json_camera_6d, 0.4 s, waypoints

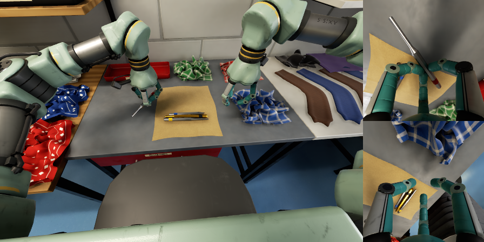R 184 -78 484, 0 62 79, 9 78 -62, 36, tips 0 -26 146, 22 13 147, -23 13 147. L -127 -77 536, 0 62 78, -89 -35 28, 7, tips 0 19 132, 5 -4 132, -7 -5 131. Base. Head -5 51. Camera 1211, 0 -62 -78
{"right": {"position": [0.184, -0.078, 0.484], "rotation": [0.996, -0.070, 0.057, 0.090, 0.782, -0.617], "gripper": 0.036, "thumb": [0.000, -0.026, 0.146], "index": [0.022, 0.013, 0.147], "middle": [-0.023, 0.013, 0.147]}, "left": {"position": [-0.127, -0.077, 0.536], "rotation": [-0.449, 0.699, -0.557, -0.894, -0.351, 0.280], "gripper": 0.007, "thumb": [0.000, 0.019, 0.132], "index": [0.005, -0.004, 0.132], "middle": [-0.007, -0.005, 0.131]}, "base": [0.000, 0.000, 0.000], "head": [-0.082, 0.897]}

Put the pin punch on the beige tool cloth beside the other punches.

{"right": {"position": [0.184, -0.078, 0.484], "rotation": [0.996, -0.069, 0.058, 0.090, 0.782, -0.616], "gripper": 0.036, "thumb": [0.000, -0.026, 0.146], "index": [0.022, 0.013, 0.147], "middle": [-0.023, 0.013, 0.147]}, "left": {"position": [-0.043, -0.055, 0.521], "rotation": [-0.821, 0.448, -0.354, -0.571, -0.638, 0.517], "gripper": 0.000, "thumb": [0.000, 0.013, 0.129], "index": [-0.002, 0.002, 0.127], "middle": [-0.003, -0.001, 0.127]}, "base": [0.000, 0.000, 0.000], "head": [-0.082, 0.897]}
